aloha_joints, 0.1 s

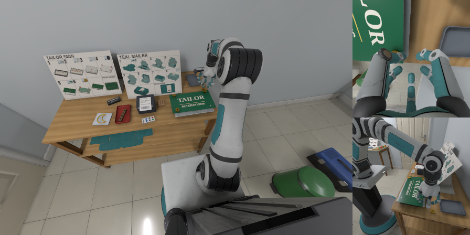R joints 17 35 78 0 68 34, 654 -181 896, -1 0 -100, 63 -78 -1, 46, tips 0 -31 146, 30 -10 147, 19 25 147, -18 25 146, -29 -9 147. Torso joints 533. Base. Head -11 55. Camera 13 172 1468, 56 -11 -82, -20 -98 0
[0.298, 0.606, 1.360, 0.001, 1.182, 0.592, 0.29, 0.000, -0.031, 0.146, 0.030, -0.010, 0.147, 0.019, 0.025, 0.147, -0.018, 0.025, 0.146, -0.029, -0.009, 0.147, 0.533, 0.000, 0.000, 0.000, -0.200, 0.964]

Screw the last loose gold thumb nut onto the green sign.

[0.301, 0.638, 1.308, 0.006, 1.205, 0.117, 0.29, 0.000, -0.031, 0.146, 0.030, -0.009, 0.147, 0.019, 0.026, 0.147, -0.018, 0.025, 0.146, -0.029, -0.010, 0.147, 0.533, 0.000, 0.000, 0.000, -0.200, 0.964]
